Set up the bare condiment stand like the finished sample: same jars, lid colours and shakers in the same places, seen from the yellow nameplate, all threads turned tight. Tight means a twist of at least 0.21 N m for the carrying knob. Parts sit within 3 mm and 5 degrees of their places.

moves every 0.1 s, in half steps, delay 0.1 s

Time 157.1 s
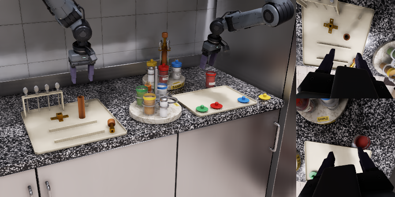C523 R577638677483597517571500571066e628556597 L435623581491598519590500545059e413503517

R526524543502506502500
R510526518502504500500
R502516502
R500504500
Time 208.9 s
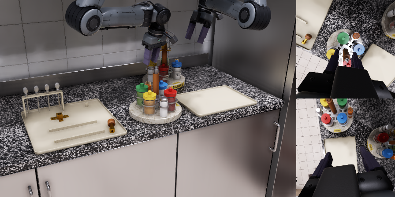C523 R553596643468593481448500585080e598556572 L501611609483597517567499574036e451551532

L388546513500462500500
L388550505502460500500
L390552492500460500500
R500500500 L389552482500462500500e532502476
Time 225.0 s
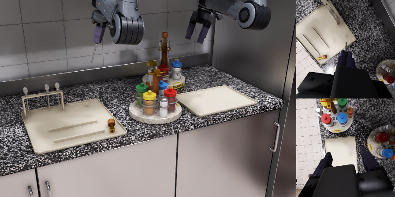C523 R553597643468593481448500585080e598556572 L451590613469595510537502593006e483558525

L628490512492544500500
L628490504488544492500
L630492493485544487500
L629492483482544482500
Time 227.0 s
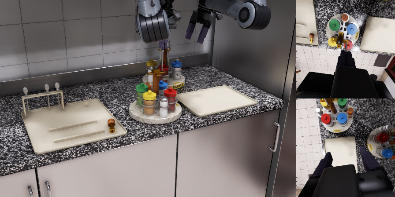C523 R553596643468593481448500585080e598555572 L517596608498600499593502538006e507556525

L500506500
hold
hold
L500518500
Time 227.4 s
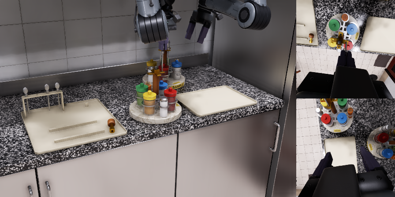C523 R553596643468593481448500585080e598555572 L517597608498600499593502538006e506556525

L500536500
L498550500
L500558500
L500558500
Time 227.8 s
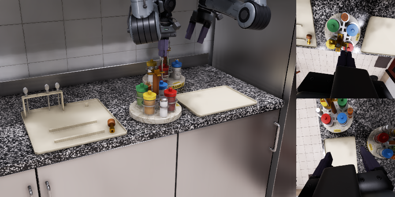C523 R553596643468593481448500585080e598555572 L517608608498600499593503538006e497558526

L500552500
L500540500
L500524500
L500510500
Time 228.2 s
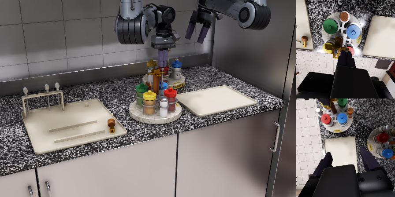C523 R553596643468593481448500585080e598555572 L517616608498600499593503538006e489559528

hold
hold
L500500500500500500510
L500500500500500500509
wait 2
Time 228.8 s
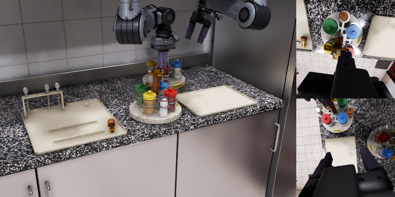C523 R553596643468593481448500585080e598555572 L517617608498600499593502538007e488559529

L500496500
L500480500
L500460500
L502430500e571492486
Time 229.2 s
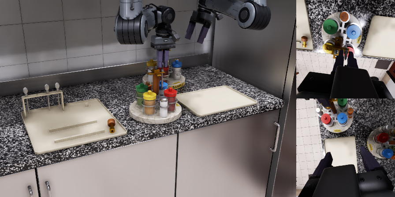C523 R553596644468593481448500585080e598555572 L517615608498600499593502538015e490559528

L498406498500502502500
L476402485505510505500
L447414467510518508500
L423456450513528511500e477478427
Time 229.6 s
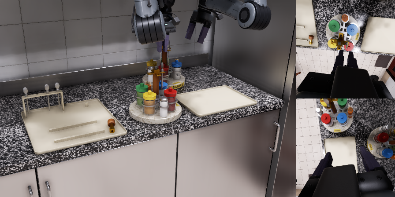C523 R553596644468593481448500585080e598556572 L515597607497600501594503535015e504556523

L407502441516536515509e418474410
L399524441518540516500e374466412
L403528450516538515500e353462437
L425522468508528508500e371470465
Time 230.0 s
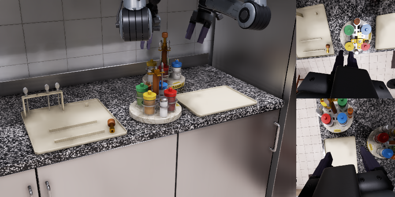C523 R553596643468593481448500585080e598555572 L493594593488598517599511507023e480548502

L449514485503518503500e411478487
L464512494502514502500e419478504
L466514495502514502500e383468518
L464514496501516504500e344442535
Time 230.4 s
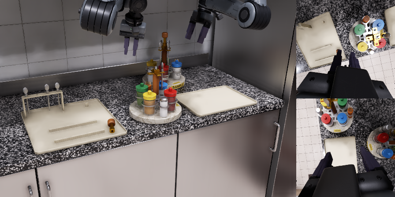C523 R553596643468593481448500585080e598555572 L483597590488597522599514494024e464543501

L461514492500516502500e335414543
L434522496498522500500e365404537
L401532508494532501500e407416525
L390536521492538500500
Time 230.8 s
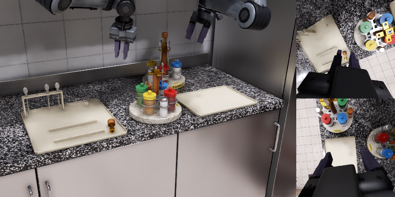C523 R553597643468593481448500585080e598556572 L472601589489597523597516480024e431527509

L390536529489540498500
L390536531487540499500
L390536531486538501500
L392536530486538501500
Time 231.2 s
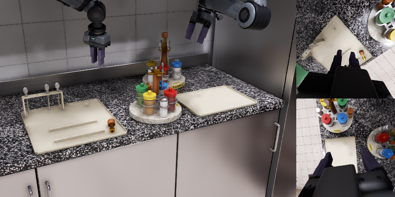C523 R553596643468593481448500585080e598556572 L447609595495598518586513451024e421518515

L392536530487538499500
L390536531487538499500
L392536529486538501500
L397538527488536501500
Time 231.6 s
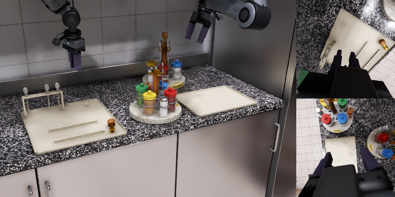C523 R553596643468593481448500585080e598556572 L422618602500600509568506427024e419522526

L409538523490532500500
L438538516492520502500
L471536507497510503500
L492526500
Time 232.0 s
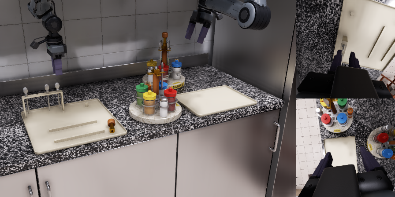C523 R553596644468593481448500585080e598556572 L403626607501600501550500413024e419526541

L498510498
hold
hold
L500514500
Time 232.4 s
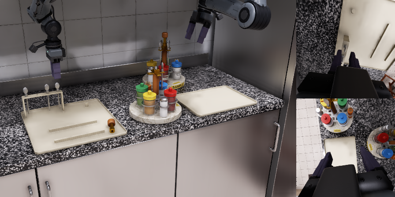C523 R553596643468593481448500585080e598556572 L402629607500600500548500412024e420527543

L498528502500498500500
L500540502
L498544500
L500538500
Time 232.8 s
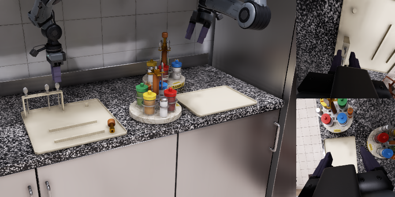C523 R553596644468593481448500585080e598556572 L402635607500600500549500413024e422529545

L500526500
L500514500
hold
hold
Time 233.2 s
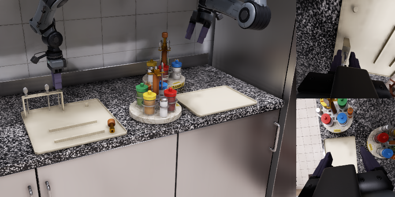C523 R553596643468593481448500585080e598556572 L402641607500600500549500413024e424532548

L500500500498500500476
hold
hold
hold
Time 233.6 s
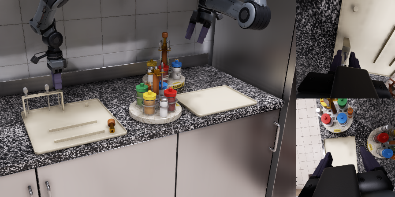C523 R553596644468593481448500585080e598556572 L402641607500600499549499413024e424532549

hold
hold
hold
hold
Le507508494
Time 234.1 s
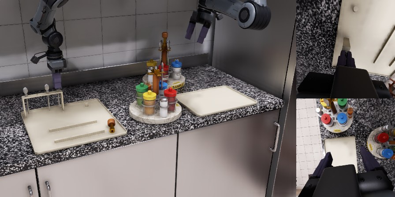C523 R553596643468593481448500585080e598556572 L402641607500600499549499413006e424532549

Le518520490
Le528528490
Le533530491
Le533530491
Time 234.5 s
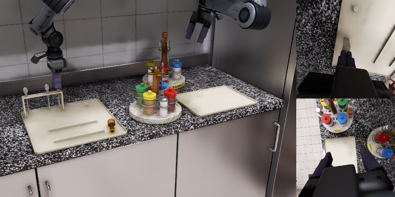C523 R553596643468593481448500585080e598556572 L402641608500600500549500413006e427536547

L500500500e535532492
Le538532496
Le540530497
Le541530499
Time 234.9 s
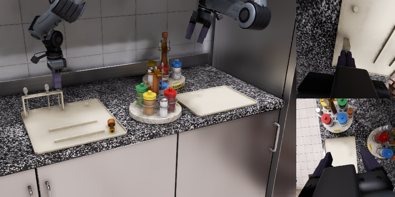C523 R553596643468593481448500585080e598556572 L402641607500600500549499413006e435543546

Le543528501
Le544526502
Le544526504
L498500502500500502500e544524506
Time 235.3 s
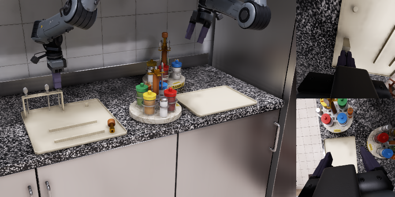C523 R553596643468593481448500585080e598556572 L402641607500600500549499413006e445549547

Le544522506
Le545520508
L500500500e532514507
Le515506503
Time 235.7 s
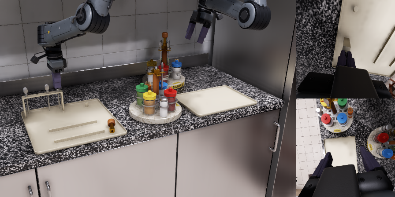C523 R553596643468593481448500585080e598556572 L402641608500600500549500413006e455554549

L500500498500500500500
hold
L500500500
hold
L500484502
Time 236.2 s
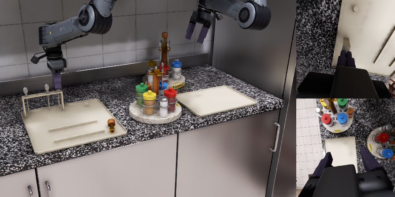C523 R553596643468593481448500585080e598556572 L402641607500600500549500413006e457555549

L500462500
L500434502
L500412502
L498406502
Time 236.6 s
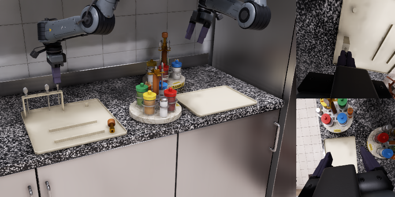C523 R553596643468593481448500585080e598556572 L402633607500600500549500413006e460556550

L500410500
L519440494498494502500
L543476490499486506500
L572492482501476512500
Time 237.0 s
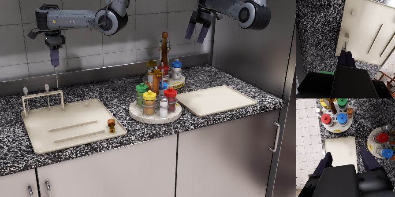C523 R553596644468593481448500585080e598556572 L403615607499600500551501414006e471558562

L593492477502466518500
L609492473502460520500
L613488475504458518500
L614484480507458513500
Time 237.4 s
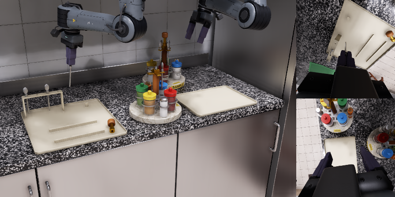C523 R553596644468593481448500585080e598556572 L423612602486599499569509428006e488561544

L615482484508458510500
L618478486512456506500
L616474486513454501500
L617470492514452497500
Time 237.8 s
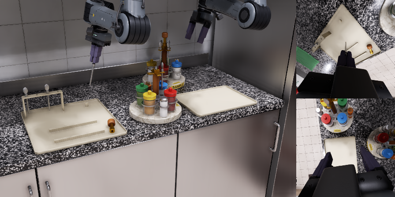C523 R553596643468593481448500585080e598556572 L449608598477597500587520456006e490556519

L616466496517452494500
L615464499517454492500
L615466501512454489500
L618466504507456486500
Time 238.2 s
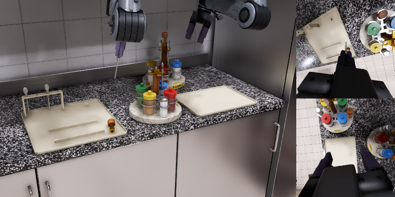C523 R553596643468593481448500585080e598556572 L475600597480598504598520492006e487552509

L619466508502458483500
L617466511500462480500e565506524
L611472512497464478500e569504523
L579496507498474484500e538502516
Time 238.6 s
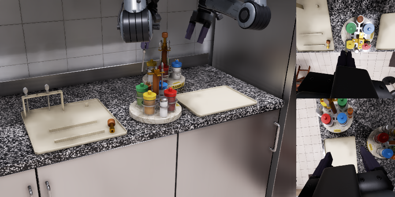C523 R553596643468593481448500585080e598556572 L501592598492600502597508525006e496553512

L540522503498488492500e505502505
L515522501499496496500e494502501
hold
L500502500
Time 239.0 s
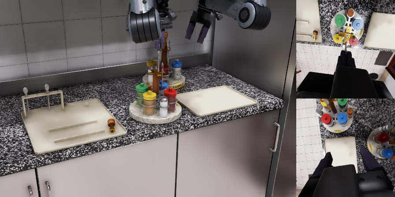C523 R553596643468593481448500585080e598556572 L513594599500600500593500537006e500553514

hold
L500500500500500500500
L500502500
L500506500500500502500
L498510500
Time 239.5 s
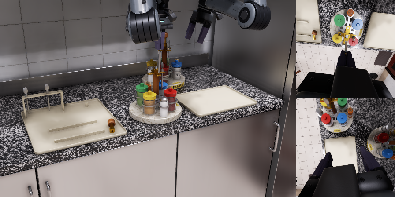C523 R553596643468593481448500585080e598556572 L513595599500600500593500537006e500553514

L498510500
L500510500
L500508500
L500504500
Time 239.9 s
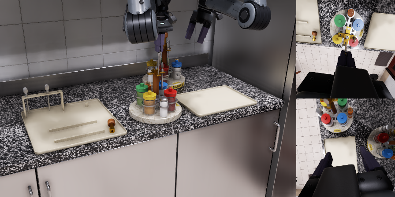C523 R553596643468593481448500585080e598556572 L513597599499600500593501537006e497554514

hold
hold
L500518500
L500536500
L498550500
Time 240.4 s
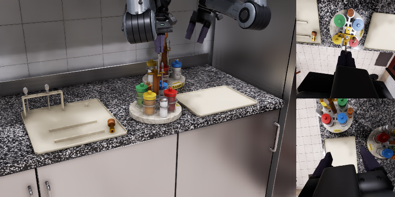C523 R553596643468593481448500585080e598556572 L513599599499600500593501537006e496554514

L500558500
L502558500
L500554500
L500540500
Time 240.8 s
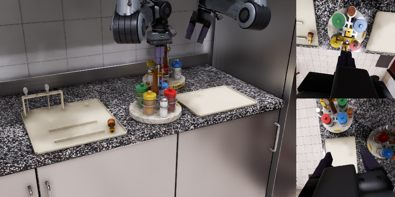C523 R553596643468593481448500585080e598556572 L513611599499600500593501537006e486555516

L500522500
L500510498
L500502500
hold
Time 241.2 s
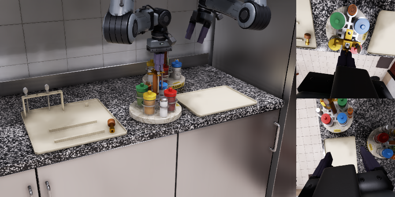C523 R553596643468593481448500585080e598556572 L513617599499600500593501537006e481556518

hold
L500500500500498500510
L500500500500498500509
hold
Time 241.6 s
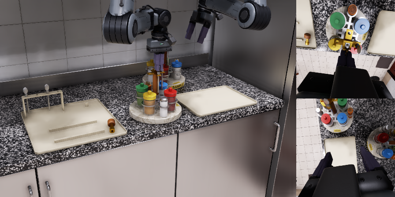C523 R553596643468593481448500585080e598556572 L513617599499600500593501538006e481556518

hold
hold
hold
L500496500
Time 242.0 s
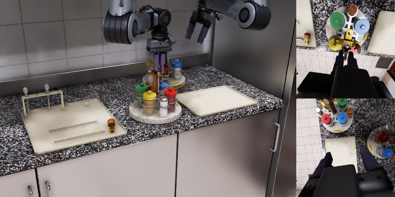C523 R553596643468593481448500585080e598556572 L513617599499600500593501538015e481556518

L500482500500502500500
L500464502
L496436501500498500500
L484418502500494502500e567490479
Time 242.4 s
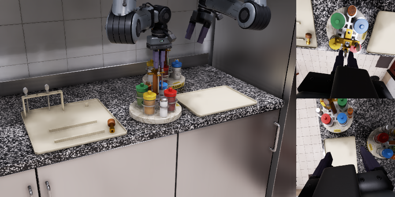C523 R553596643468593481448500585080e598556572 L513613599499600500593501537015e484555517

L449434501503480503500e547488479
L411462504506466507500e516490480
L388488503506458509500
L386506503506456509509
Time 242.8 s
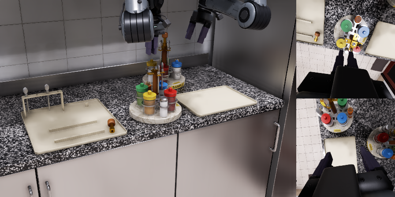C523 R553597643468593481448500585080e598556572 L502599600496600502586502551015e495553512

L382514504506456509500
L382516504506454509500
L382514504506454507500
L382514504506456507500
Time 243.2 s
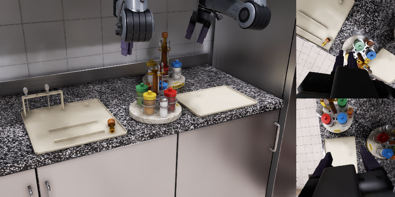C523 R553596643468593481448500585080e598556572 L476601600489599504564504577015e494552510

L384514506505456505500
L382512504504454501500
L386514503504454499500
L386514503503454497500
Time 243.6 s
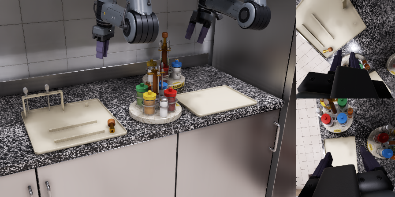C523 R553596643468593481448500585080e598556572 L450604601486599503533502594024e497556519

L384514504503456495500
L386514505501456494500
L386514505501454494500
L386512503502454491500
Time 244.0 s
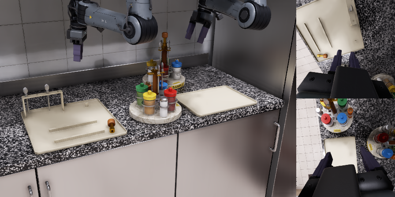C523 R553596643468593481448500585080e598556572 L425608601490600500499500600024e494560537

L390516504502456491500
L397522505502460491500
L415534503501468494500
L441546503501478496500
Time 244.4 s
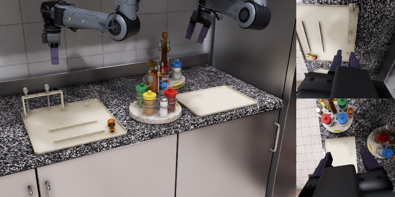C523 R553596644468593481448500585080e598556572 L401612602498600500466499594024e478560553

L467558501500486498500
L484562504500494500500
L495552503
L498538500
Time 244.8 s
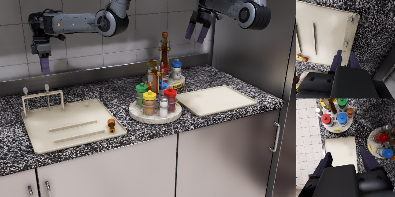C523 R553596643468593481448500585080e598556572 L392624602501600500455500589024e470558557

L500520500
hold
hold
hold
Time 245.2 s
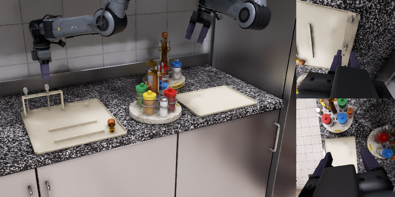C523 R553596643468593481448500585080e598556572 L392629602500600500455500589024e469558558

L500514500
L502530498
L502538498e489498496
L500542500
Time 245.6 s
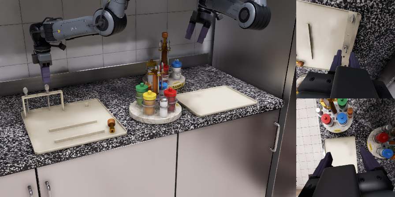C523 R553596644468593481448500585080e598556572 L392634602500600500455500589024e468558558

L498536500
L500526500
L500514500
hold
